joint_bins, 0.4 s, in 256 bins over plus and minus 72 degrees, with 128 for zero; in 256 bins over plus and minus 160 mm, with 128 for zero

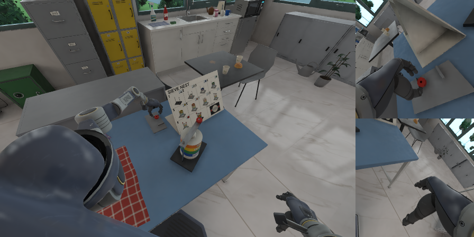R joints 60 -19 -28 126 13 -79 -35, 353 -266 902, 0 1 -100, 100 0 0, 96, tips 15 -12 123, 21 102 125, 4 107 125, -12 107 122, -28 105 102. L joints 57 67 -87 30 112 -53 -71, 575 491 853, 0 1 -100, -88 47 0, 44, tips 15 -18 124, 23 -76 126, 6 -77 125, -10 -40 66, -21 -39 60. Torso joints 652. Base. Head 30 48. Camera 101 41 1511, 58 33 -75, 50 -87 0

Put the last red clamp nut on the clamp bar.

128 128 128 128 128 128 128 255 128 128 128 128 128 128 128 128 128 128 128 128 128 128 128 126 125 130 123 128 129 124 116 128 128 128 128 128 128 128 128 128 128 128 128 128 128 128 128 128 128 128 128 128
